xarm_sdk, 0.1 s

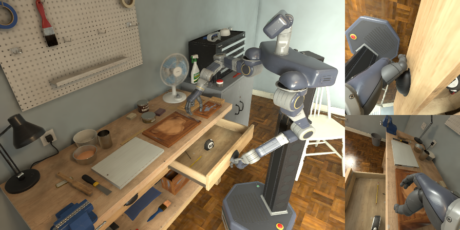R 445 -154 330, -9 16 -98, 96 27 -5, 55, tips 15 12 124, 24 82 125, 6 83 125, -10 40 66, -21 39 60. L 210 -34 26, 7 -98 -19, 1 -19 98, 0, tips 54 -89 73, 19 -35 106, 6 -38 105, -16 -134 108, -35 -118 92. Camera 663 1082 1057, -5 -86 -51, -99 10 -7
right.set_servo_cartesian([445.0, -154.4, 330.4, -177.3, -10.2, 105.2])
right.set_gripper_position(491)
right.move_thumb(15.2, 11.8, 123.9)
right.move_index(23.6, 82.1, 125.2)
right.move_middle(6.4, 82.5, 125.3)
right.move_ring(-9.7, 40.3, 66.4)
right.move_little(-21.5, 39.4, 59.7)
left.set_servo_cartesian([210.2, -34.1, 26.3, 101.1, 0.0, 4.1])
left.set_gripper_position(0)
left.move_thumb(53.6, -88.9, 72.7)
left.move_index(19.0, -35.2, 106.0)
left.move_middle(6.1, -38.3, 104.5)
left.move_ring(-15.7, -133.6, 107.9)
left.move_little(-34.9, -117.8, 91.6)

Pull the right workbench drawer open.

right.set_servo_cartesian([428.5, -156.2, 309.7, -175.9, -7.6, 113.0])
right.move_thumb(15.3, 11.5, 124.0)
right.move_index(23.6, 81.9, 124.9)
right.move_middle(6.3, 82.1, 125.9)
right.move_ring(-9.7, 40.3, 65.6)
right.move_little(-21.3, 39.4, 59.8)
left.set_servo_cartesian([180.6, -4.4, 26.0, 101.0, 0.0, 3.7])
left.move_thumb(53.3, -88.1, 72.4)
left.move_index(20.0, -34.2, 107.0)
left.move_middle(7.6, -31.8, 97.8)
left.move_ring(-15.9, -132.9, 107.9)
left.move_little(-34.4, -117.5, 91.8)
